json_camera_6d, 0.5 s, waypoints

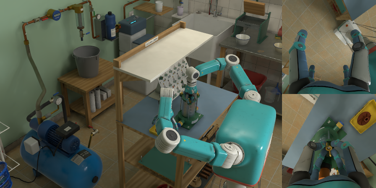R 330 45 2263, 0 83 55, -76 -36 54, 18, tips 0 -15 124, 16 0 123, 0 16 123, -16 0 124. L 134 181 1866, 0 84 55, 47 -48 74, 126, tips 0 73 123, 73 0 123, 0 -73 123, -73 0 123. Base. Camera 1486, 0 -84 -55
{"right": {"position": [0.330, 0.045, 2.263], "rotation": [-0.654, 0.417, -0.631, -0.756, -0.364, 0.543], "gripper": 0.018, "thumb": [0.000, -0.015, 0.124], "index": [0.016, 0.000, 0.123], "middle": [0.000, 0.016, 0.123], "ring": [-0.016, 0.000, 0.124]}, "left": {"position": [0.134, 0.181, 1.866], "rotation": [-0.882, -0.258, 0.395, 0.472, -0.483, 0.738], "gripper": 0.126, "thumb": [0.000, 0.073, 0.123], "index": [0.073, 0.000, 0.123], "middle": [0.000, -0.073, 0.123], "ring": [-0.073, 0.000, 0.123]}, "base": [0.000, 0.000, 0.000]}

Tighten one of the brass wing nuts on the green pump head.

{"right": {"position": [0.329, 0.045, 2.263], "rotation": [-0.998, 0.027, -0.049, -0.055, -0.549, 0.834], "gripper": 0.002, "thumb": [0.000, -0.015, 0.123], "index": [0.013, 0.000, 0.123], "middle": [0.000, 0.007, 0.123], "ring": [-0.012, 0.000, 0.123]}, "left": {"position": [0.134, 0.181, 1.866], "rotation": [-0.882, -0.259, 0.395, 0.472, -0.483, 0.738], "gripper": 0.126, "thumb": [0.000, 0.073, 0.123], "index": [0.073, 0.000, 0.123], "middle": [0.000, -0.073, 0.123], "ring": [-0.073, 0.000, 0.123]}, "base": [0.000, 0.000, 0.000]}
